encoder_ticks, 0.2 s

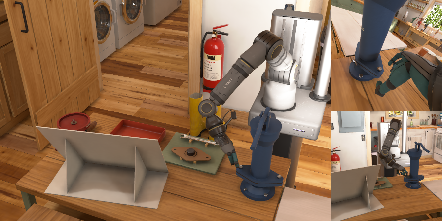R joints 8 41 -23 97 -108 -65 86, 506 -61 94, -14 36 -92, 86 50 7, 35, tips 13 6 96, 13 70 94, 5 37 62. Torso joints 566. Base. Camera 1649 198 1035, -77 -36 -53, -41 91 -2
2143,2511,1788,3147,824,1310,3022,35,13,6,96,13,70,94,5,37,62,566,0,0,2048

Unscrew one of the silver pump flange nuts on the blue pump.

2109,2443,1781,3266,914,1447,3059,22,14,17,90,14,60,91,5,37,63,565,0,0,2048
